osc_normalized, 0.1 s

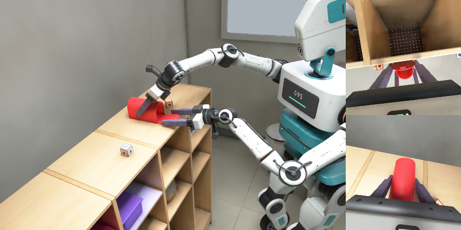R 733 -264 43, 48 -43 -77, -67 -74 0, 74. L 639 -179 21, 73 -65 -21, 67 74 0, 76. Camera 869 799 639, -21 -83 -52, -96 29 -8

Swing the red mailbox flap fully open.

[0.000, 0.000, 0.000, 0.000, 0.000, 0.000, 0.01, 0.000, 0.000, 0.000, 0.000, 0.000, 0.000, -0.38]
